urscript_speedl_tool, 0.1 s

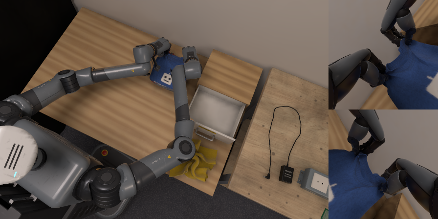R 115 1056 612, 10 96 26, -9 -25 96, 2, tips 16 34 124, 24 53 126, 6 53 126, -13 48 121. L 2 1057 652, 10 96 25, -70 24 -67, 0, tips 16 -33 123, 24 -49 124, 6 -48 125, -13 -47 121. Base. Camera 1196, 0 95 30, 100 0 0

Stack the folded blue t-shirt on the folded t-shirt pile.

speedl(in_tool([-0.015, 0.030, 0.077, 0.21, 0.03, -0.02]), a=5) # right
rq_move(254) # right
set_thumb([0.000, 0.000, 0.000]) # right
set_index([0.000, 0.000, 0.000]) # right
set_middle([0.000, 0.000, 0.000]) # right
set_ring([0.000, 0.000, 0.000]) # right
speedl(in_tool([-0.018, -0.029, 0.075, -0.16, 0.05, 0.00]), a=5) # left
rq_move(255) # left
set_thumb([0.000, 0.000, 0.000]) # left
set_index([0.000, 0.000, 0.000]) # left
set_middle([0.000, 0.000, 0.000]) # left
set_ring([0.000, 0.000, 0.000]) # left
set_base([0.000, 0.000, 0.00])
